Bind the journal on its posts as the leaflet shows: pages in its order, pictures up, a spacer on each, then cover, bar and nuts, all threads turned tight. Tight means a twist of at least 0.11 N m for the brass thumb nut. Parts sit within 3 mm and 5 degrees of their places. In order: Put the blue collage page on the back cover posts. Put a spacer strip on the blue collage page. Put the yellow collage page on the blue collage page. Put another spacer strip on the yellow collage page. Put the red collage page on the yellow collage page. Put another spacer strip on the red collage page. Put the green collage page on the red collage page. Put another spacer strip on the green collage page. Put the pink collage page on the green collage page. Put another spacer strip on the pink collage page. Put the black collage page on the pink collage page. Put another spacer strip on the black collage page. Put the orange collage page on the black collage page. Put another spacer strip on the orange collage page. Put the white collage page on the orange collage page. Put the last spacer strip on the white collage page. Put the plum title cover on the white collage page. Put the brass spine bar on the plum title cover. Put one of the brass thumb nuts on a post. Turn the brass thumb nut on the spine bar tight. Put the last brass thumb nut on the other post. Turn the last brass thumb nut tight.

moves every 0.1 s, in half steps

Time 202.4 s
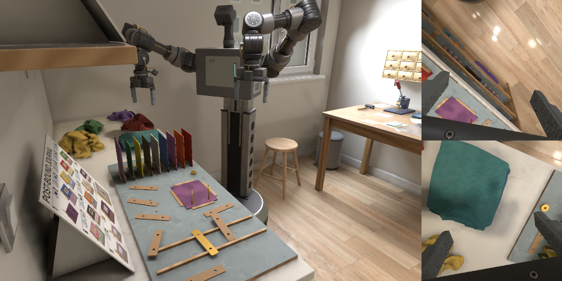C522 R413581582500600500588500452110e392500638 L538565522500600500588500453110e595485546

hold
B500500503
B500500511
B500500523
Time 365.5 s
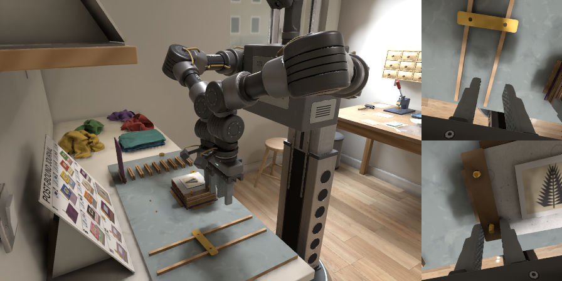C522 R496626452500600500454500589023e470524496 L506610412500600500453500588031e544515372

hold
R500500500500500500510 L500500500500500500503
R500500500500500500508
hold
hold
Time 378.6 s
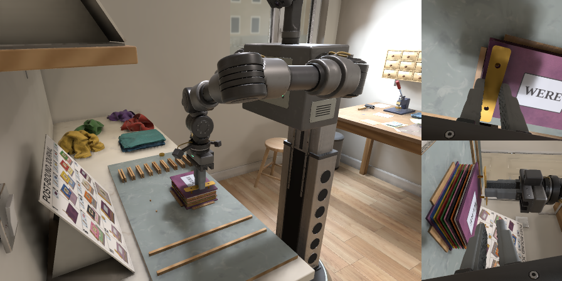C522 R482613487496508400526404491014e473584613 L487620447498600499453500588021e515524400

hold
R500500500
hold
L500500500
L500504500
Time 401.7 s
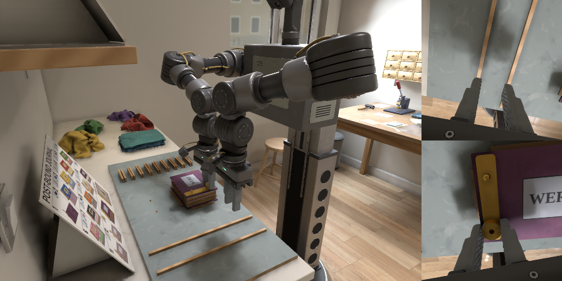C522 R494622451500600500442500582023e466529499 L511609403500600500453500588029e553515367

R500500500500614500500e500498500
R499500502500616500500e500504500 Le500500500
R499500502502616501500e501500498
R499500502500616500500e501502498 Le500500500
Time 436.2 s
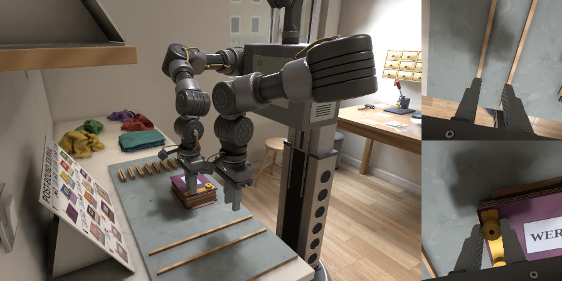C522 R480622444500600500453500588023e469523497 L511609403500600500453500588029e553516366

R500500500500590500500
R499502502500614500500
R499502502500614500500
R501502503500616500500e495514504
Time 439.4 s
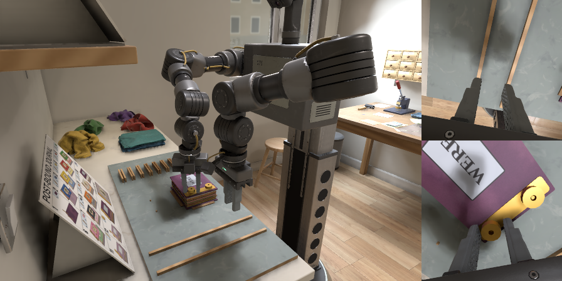C522 R480623444500600500600500497031e468526497 L511609403500600500453500588029e552516366

R500498500500384500500e514466489
R499500502500384500500e511476492
R499500502500384500500e504492497
R500500500500384500500e500500500
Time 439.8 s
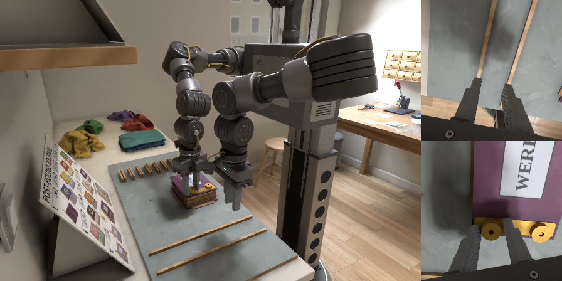C522 R480623444500600500563500578031e470522496 L511609403500600500453500588029e552516366

R498498499500384500500e500500500
R500498500500384500500e500500500
R502500501500384500500e500500500
R502500501500384500500e500500500
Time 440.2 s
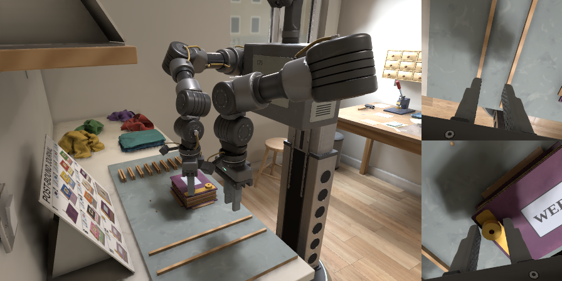C522 R480622444500600500486500599031e470522496 L511609403500600500453500588029e552516366

R500500500500384500500e500500500
R500500500500384500500e500498500
R500500500500384500500e500498500
R500498500500386500500e500498500
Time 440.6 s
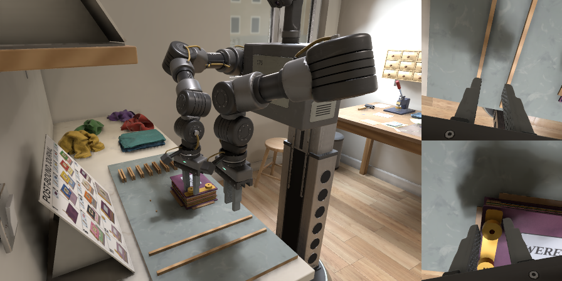C522 R480622444500600500419500558031e470521496 L511609403500600500453500588029e552516366

R500498500500384500500e500500500
R500500500500384500500e500500500
R499500502501384498500e500500500
R499500502501384498500e500500500
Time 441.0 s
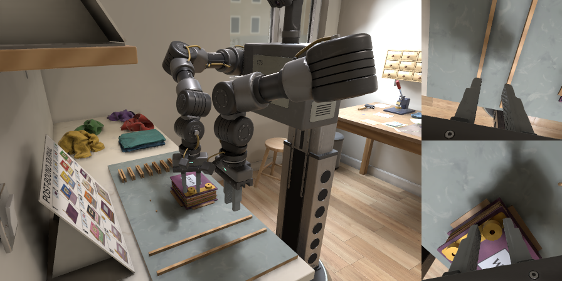C522 R480622444500600500402500481031e470521496 L511609403500600500453500588029e552516366

R500498500500384500500e500500500
R500500500500384500500e500500500
R500500500500386500500e500500500
R500500500500386500500e500500500
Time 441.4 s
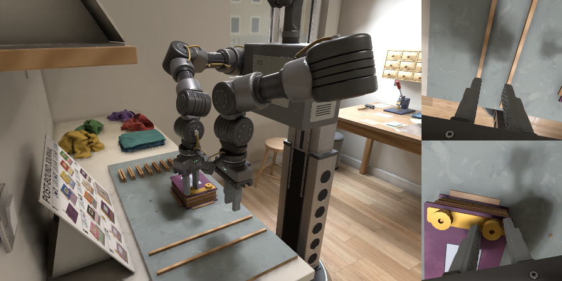C522 R480622444500600500447500415031e470521496 L511609403500600500453500588029e552516366

R500500500500384500500
R499500502501388498500
R500498500500420500500
R502498501500464500500
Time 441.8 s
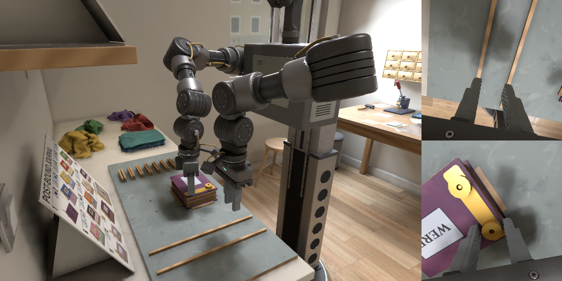C522 R480622444500600500512500401031e472518495 L511609403500600500453500588029e552516366

hold
hold
hold
R500500500500500500468
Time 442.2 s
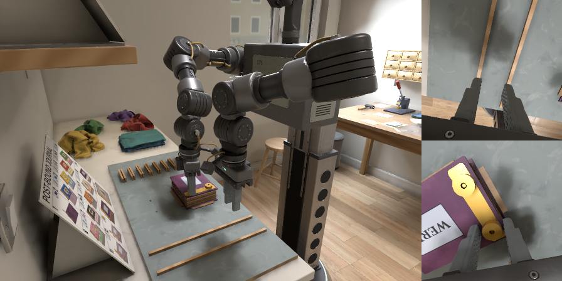C522 R480622444500600500520500402031e472518495 L511609403500600500453500588029e552516366

hold
hold
hold
R500500500500516500500
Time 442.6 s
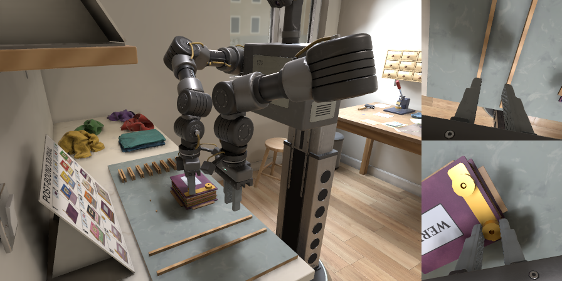C522 R480622444500600500520500402022e472518495 L511609403500600500453500588029e552516366

R500500500500558500500
R500500500500594500500
R500500500500612500500
R500500500500614500500
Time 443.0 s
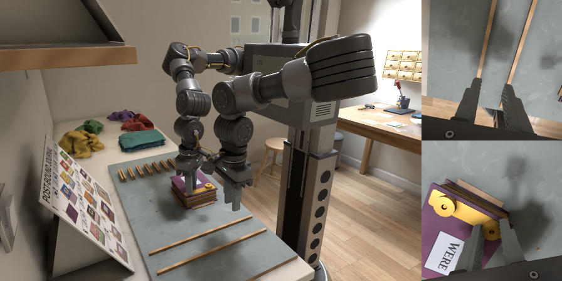C522 R480622444500600500456500410022e470522496 L511609403500600500453500588029e552516366

R500500500500614500500
R500500500499614502500
R500500500499614502500
R500500500500612500500e495518504
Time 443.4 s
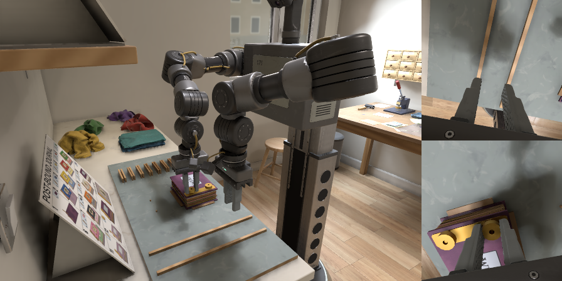C522 R480622444500600500409500460022e468528498 L511609403500600500453500588029e552516366

R500500500500614500500e495512502
R500500500499614502500e497504501
R500500500499616502500e497506501
R500500500500614500500e500498500
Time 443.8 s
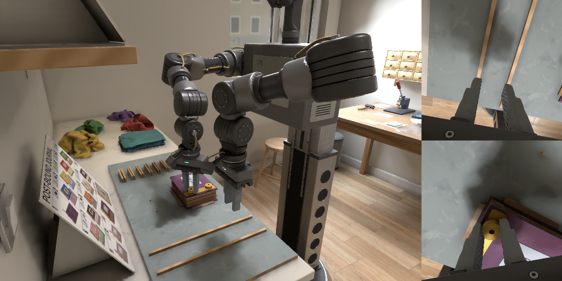C522 R480622444500600500412500547022e467530498 L511609403500600500453500588029e552516366

R500500500500614500500e498498499
R502500501500612500500e498502499
R502500501500614500500e498500499
R500500500502614501500e500500496
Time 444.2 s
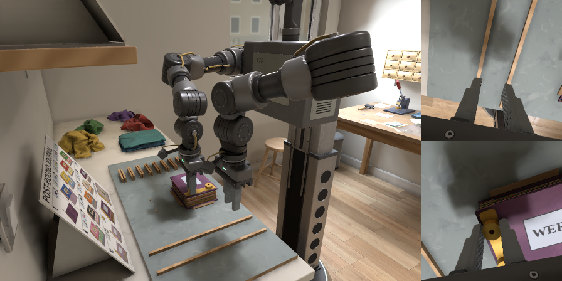C522 R480622444500600500463500593022e467530498 L511609403500600500453500588029e552515366

R500500500502614501500e502502496
R500500500500614500500e498498499
R500500500500614500500e498498499
R500500500502614501500e505496496
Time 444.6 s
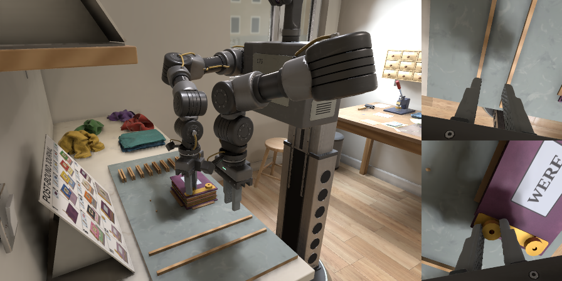C522 R480622444500600500549500587022e467530498 L511609403500600500453500588029e552515366

R500500500502614501500e502502496
R500500500500614500500e497500501
R500500500500614500500e500496500
R500500500500614500500e498500499
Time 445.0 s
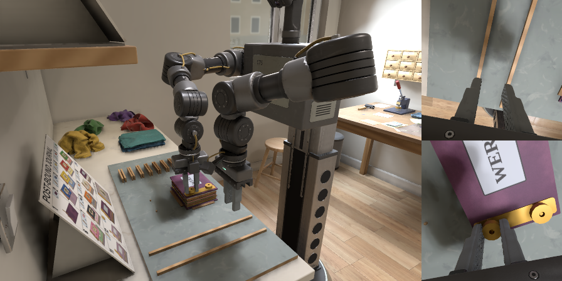C522 R480622444500600500597500525022e467530498 L511609403500600500453500588029e552516366

R500500500500614500500e500498500
R500500500500614500500
R500500500500614500500e496516503
R500500500500598500500e498512504
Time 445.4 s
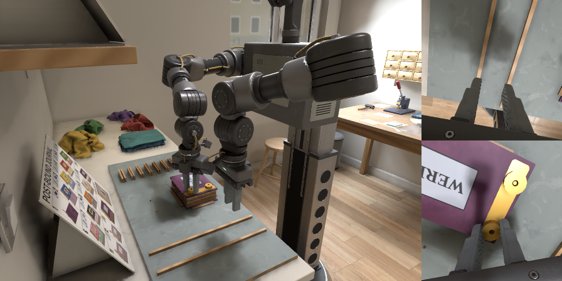C522 R480623444500600500585500448022e467532499 L511609403500600500453500588029e552516366

R500500500500556500500
hold
hold
hold
R500500500500500500510
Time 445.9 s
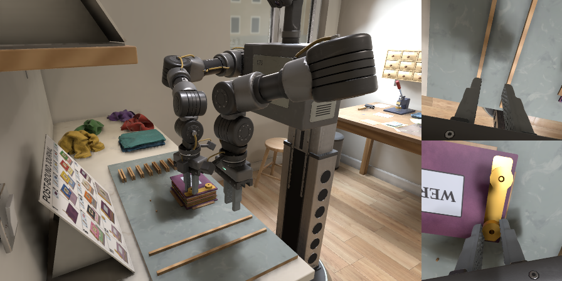C522 R480623444500600500576500435022e467532499 L511609403500600500453500588029e552516366

hold
hold
hold
R500500500500482500500
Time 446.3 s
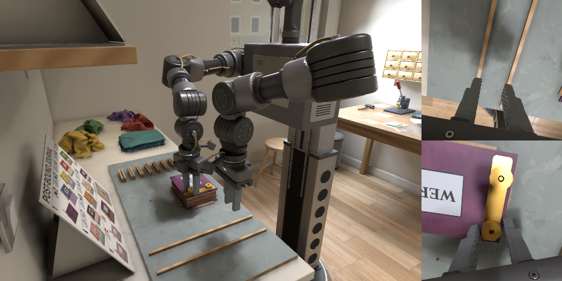C522 R480623444500600500576500435032e467532499 L511609403500600500453500588029e552516366

R500500500500440500500
R500500500500402500500e508472493
R500500500500386500500
R499498502500382500500
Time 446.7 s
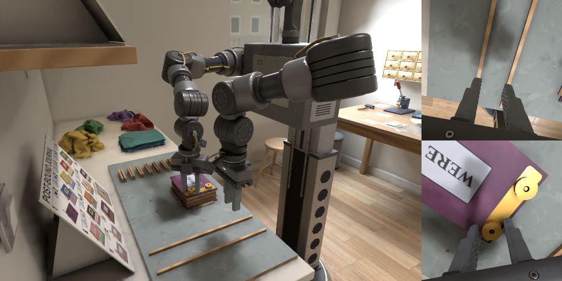C522 R480623444500600500599500487032e468528497 L511609403500600500453500588029e552516366

R501498503500382500500
R500498500500382500500e514466489
R500500500500382500500e511480492
R500500500500382500500
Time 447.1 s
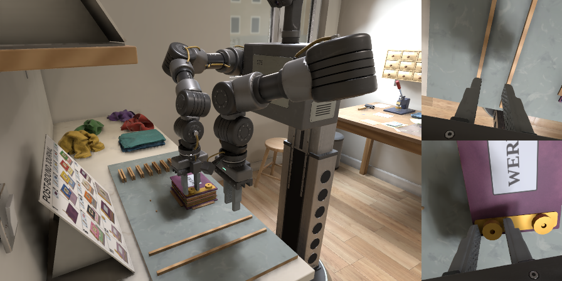C522 R480623444500600500583500556032e470522496 L511609403500600500453500588029e552516366

R502500501500382500500e499494502
R500498500500382500500e500498500
R499500502500384500500e496506503
R500500500500382500500e500500500
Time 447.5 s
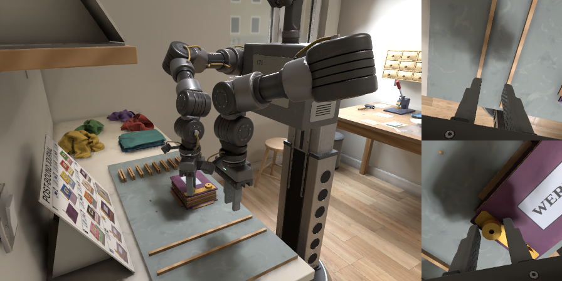C522 R480622444500600500504500600032e470522496 L511609403500600500453500588029e552516366

R500500500500382500500e500500500
R500500500500382500500e500500500
R500500500501382498500e500498500
R500500500501382498500e500500500
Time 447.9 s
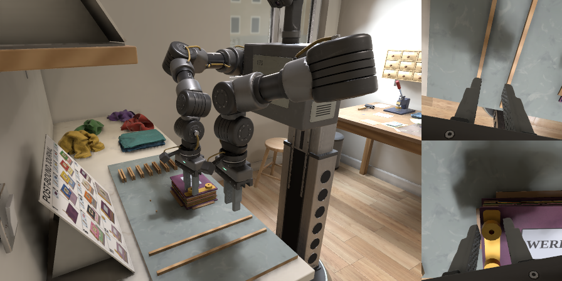C522 R480623444500600500429500570032e470522496 L511609403500600500453500588029e552516366

R500498500500382500500e500500500
R499500502500384500500e500502500
R500500500500382500500e500500500
R500500500500382500500e500498500
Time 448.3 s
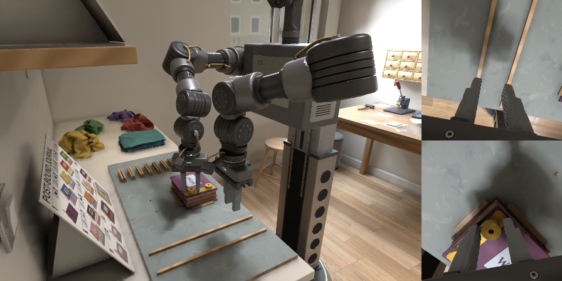C522 R480623444500600501400500495032e470522496 L511609403500600500453500588029e552516366

R500500500498380499500e500500500
R500500500500382500500e500500500
R499500502501382498500e496506503
R502500501501384498500
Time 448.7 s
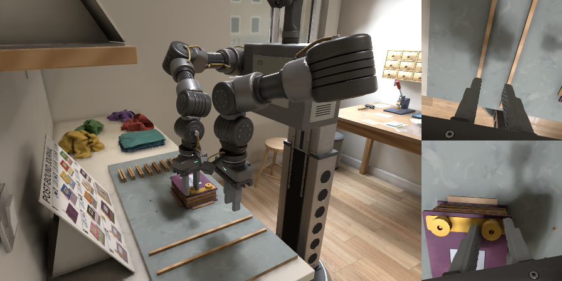C522 R480623444500600500436500423032e470522496 L511609403500600500453500588029e552516366

R500500500500382500500e500498500
R500498500500382500500
R500500500500382500500
R500500500500400500500
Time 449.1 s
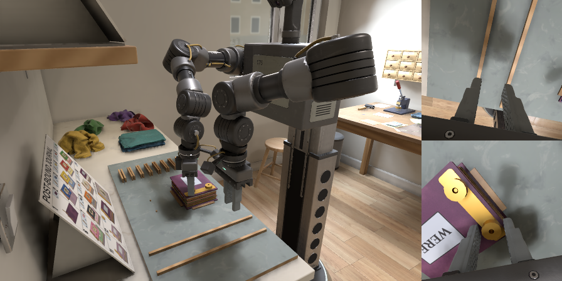C522 R480623444500600500513500401032e472519495 L511609403500600500453500588029e552516366

R502500501500440500500
hold
R499498502
hold
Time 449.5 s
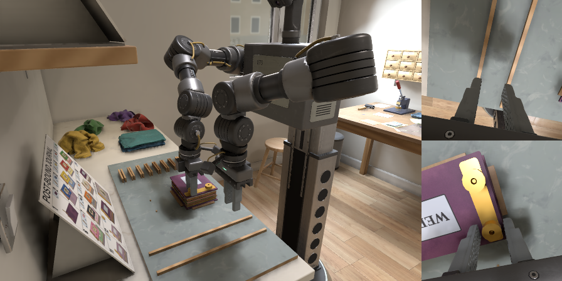C522 R480623444500600500539500408032e473517494 L511609403500600500453500588029e552516366

hold
hold
R500500500500500500468
hold
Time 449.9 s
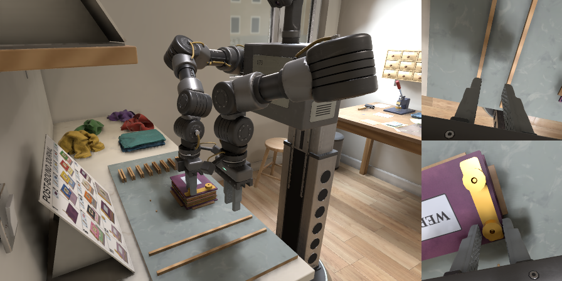C522 R480623444500600500539500408024e473517494 L511609403500600500453500588029e552516366

R500500500
hold
R500500500500518500500
R500500500500560500500
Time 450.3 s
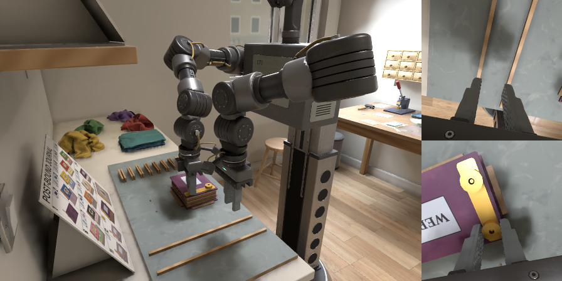C522 R480623444500600500530500405023e473517494 L511609403500600500453500588029e552516366

R500500500500598500500
R500500500500616500500
R500500500500620500500
R500500500500620500500
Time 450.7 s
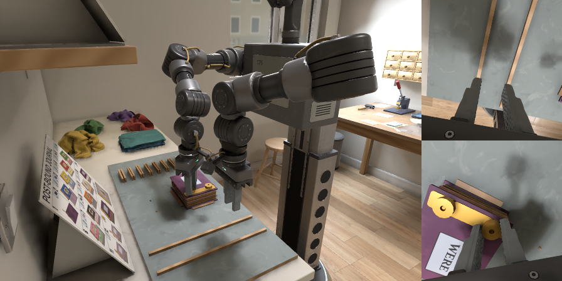C522 R480623444500600500453500412023e470523496 L511609403500600500453500588029e552516366

R501500498500618500500
R501500498500618500500
R501500498499618502500
R500500500499620502500e494514503
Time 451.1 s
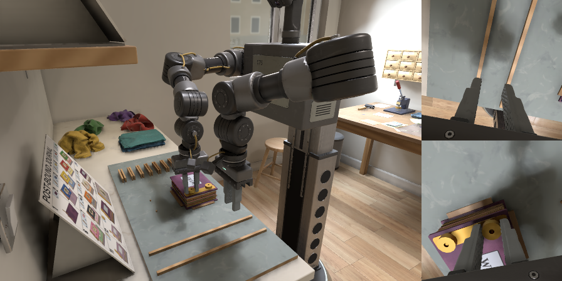C522 R480623444500600501403500475023e468530498 L511609403500600500453500588029e552516366

R500500500500620500500e499502502
R500500500499620502500e498500499
R500500500499618502500e499502502
R500500500500618500500e498500499
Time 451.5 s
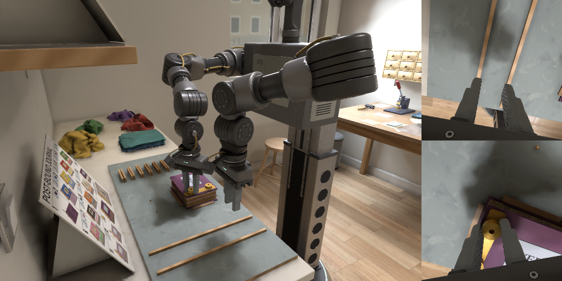C522 R480623444500600500417500556023e467530498 L511609403500600500453500588029e552516366

R500500500500618500500e498498499
R500500500500618500500e498498499
R500500500500618500500e497504501
R500500500500620500500e498500499
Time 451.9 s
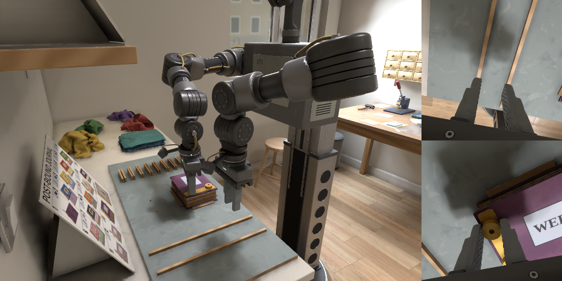C522 R480623444500600500485500599023e467530498 L511609403500600500453500588029e552516366

R500500500500620500500e501496498
R500502500502620501500e502498496 Le497500501
R500502500502620501500e505498498
R500500500500620500500e497504501
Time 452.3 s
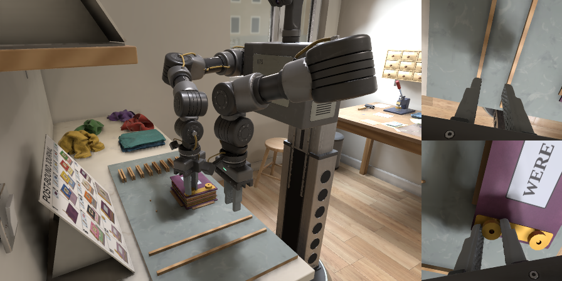C522 R480623444500600500564500577023e467530498 L511609403500600500453500588029e552516366

R500500500500618500500e497500501
R500502500500618500500e498500499
R500502500500618500500e500502500
R500502500500618500500e498500499
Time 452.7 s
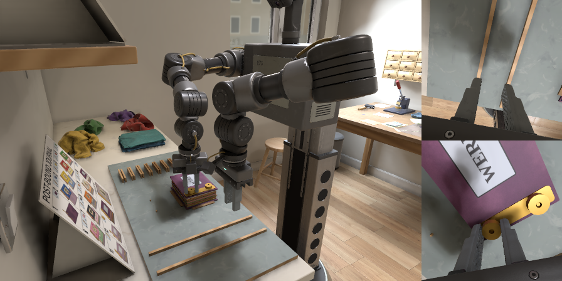C522 R480623444500600500599500515023e467530498 L511609403500600500453500588029e553516366

R500502500500618500500
R500502500500618500500e498514504
R502502501500600500500e498504499
R502502501500560500500
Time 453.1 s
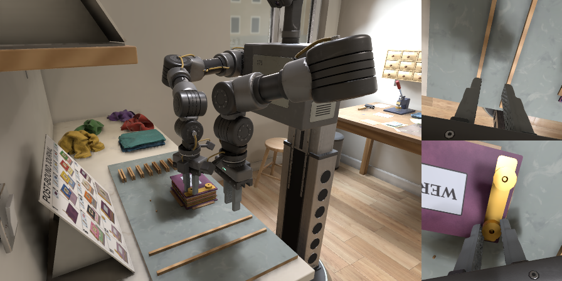C522 R480623444500600500576500435023e467532498 L511609403500600500453500588029e552516366

hold
hold
hold
R500500500500500500500
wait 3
R500500500500500500510
R500500500500500500508
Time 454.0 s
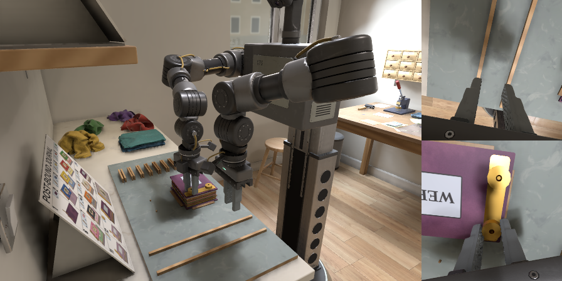C522 R480623444500600500573500432023e467532498 L511609403500600500453500588029e553516366

hold
hold
R500500500500488500500
R502500501500448500500
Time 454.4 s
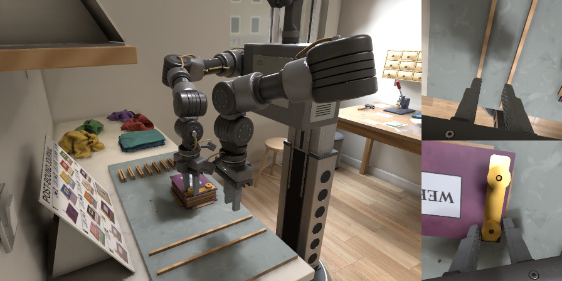C522 R480623444500600500575500434031e467532498 L511609403500600500453500588029e553516366

R502500501500406500500
R502500501500384500500e508470493
R500500500500382500500
R499498502500382500500
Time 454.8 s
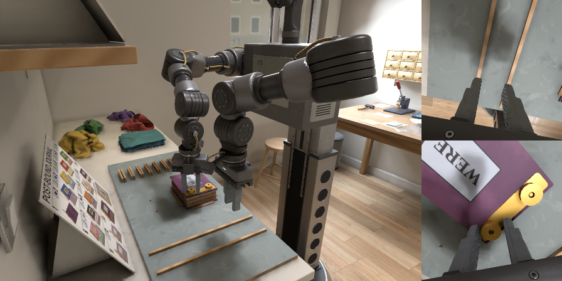C522 R480623444500600500600500501031e468526497 L511609403500600500453500588029e553516366

R499498502500382500500e514468489
R499500502500382500500e511478492
R500500500500382500500e504494497
R500500500500380500500
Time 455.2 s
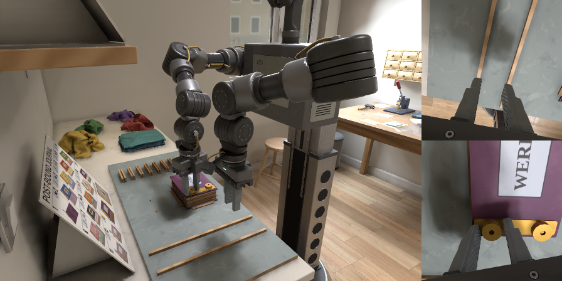C522 R480623444500600500567500574031e470522496 L511609403500600500453500588029e552516366

R500500500500380500500e500500500
R500498500500380500500e500502500
R502500501500382500500e496506503
R500500500500382500500e500498500
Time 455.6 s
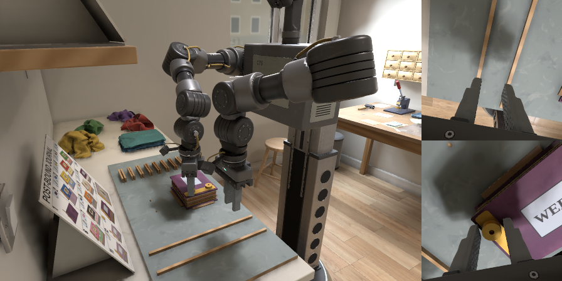C522 R480623444500600500500500600031e470522496 L511609403500600500453500588029e553516366

R500500500500382500500e500498500
R500500500500380500500e500500500
R500500500500382500500e500500500
R500500500500382500500e500500500
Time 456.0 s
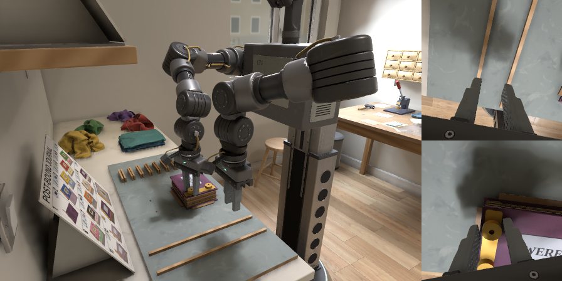C522 R480623444500600500419500559031e470522496 L511609403500600500453500588029e553516366

R500498500500382500500e500498500
R499498502500382500500e500500500
R499500502500382500500e500500500
R500502500501380498500e496504503
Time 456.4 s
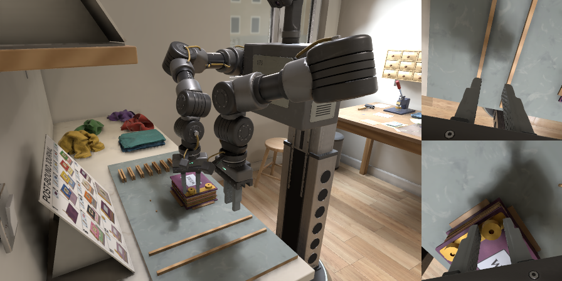C522 R480623444500600500402500479031e470522496 L511609403500600500453500588029e553516366

R500500500501382498500e500500500
R500500500500380500500e500498500
R500498500500382500500e500500500
R502500501500382500500
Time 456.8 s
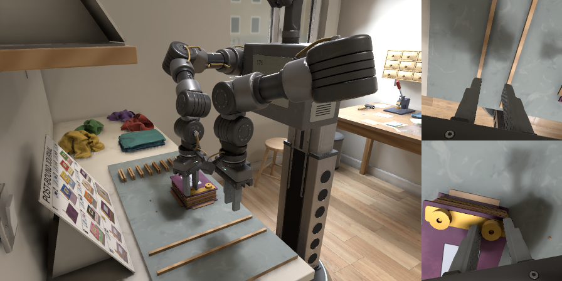C522 R480623444500600500449500414031e470522496 L511609403500600500453500588029e553516366

R500500500500382500500
R500500500500382500500
R500498500501392498500
R502498501501432498500
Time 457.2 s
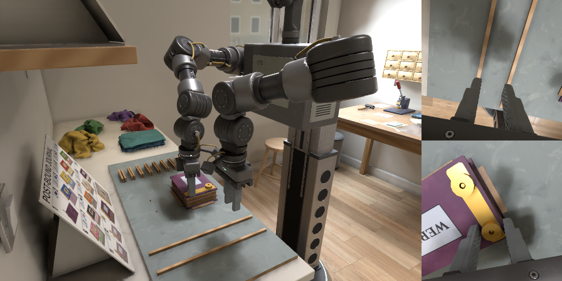C522 R480623444500600500528500404031e473517494 L511609403500600500453500588029e553516366

R499498502500474500500
hold
hold
R500500500500502500468
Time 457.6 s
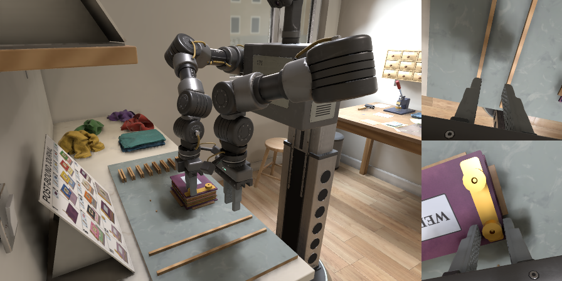C522 R480623444500600500539500408031e474516494 L511609403500600500453500588029e553516366

hold
R500500500500500500500
hold
hold
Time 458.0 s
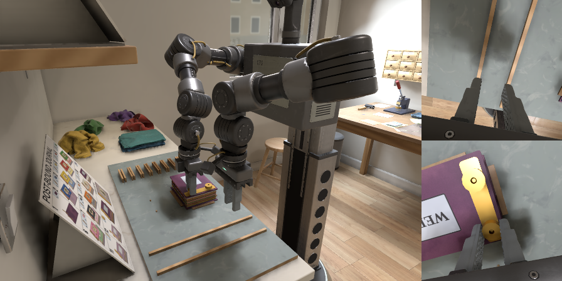C522 R480623444500600500539500408022e474516494 L511609403500600500453500588029e553516366

R500500500500530500500
R500500500500574500500
R500500500500606500500
R500500500500618500500
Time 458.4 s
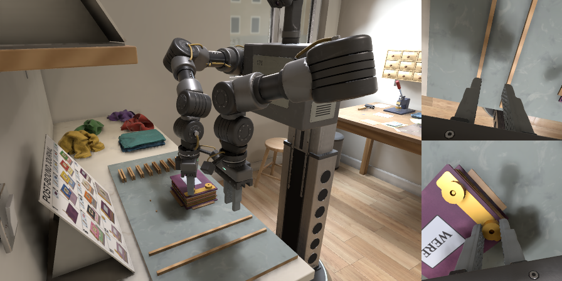C522 R480623444500600500497500400022e472519495 L511609403500600500453500588029e553516366

R502500501500620500500
R503500499500618500500
R501500498500618500500
R501500498499618502500
